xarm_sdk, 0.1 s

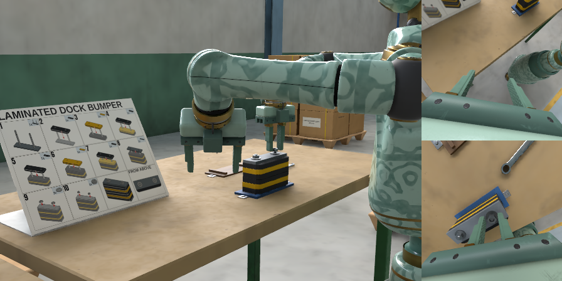R 441 -91 122, 0 0 -100, -58 -81 0, 27. L 374 495 193, 23 -52 -82, -91 -41 -1, 72. Base. Camera -14 1343 403, 41 -89 -17, -91 -42 0
right.set_servo_cartesian([440.5, -91.1, 121.6, 179.8, 0.0, -35.6])
right.set_gripper_position(210)
left.set_servo_cartesian([373.5, 494.8, 192.7, -179.6, -34.7, -66.3])
left.set_gripper_position(560)
base.move(0.0, 0.0, 0.0)

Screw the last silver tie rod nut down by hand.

right.set_servo_cartesian([440.2, -91.3, 121.2, 179.9, 0.2, -6.4])
left.set_servo_cartesian([373.5, 494.9, 192.6, -179.6, -34.7, -66.3])
base.move(0.0, 0.2, 0.0)
